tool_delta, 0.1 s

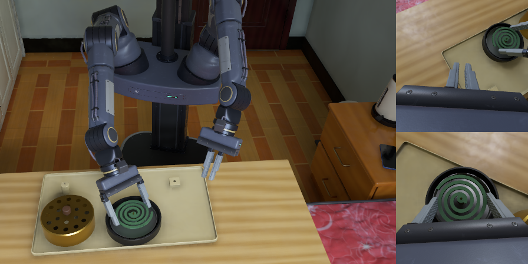R -117 990 792, 40 78 -48, -77 0 -64, 94. L 90 879 844, -26 80 -54, -90 0 43, 11. Base. Camera 1798, 5 65 76, 100 -7 0

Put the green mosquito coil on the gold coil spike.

R499500500500500500516 L500500500500500500500 B500500500
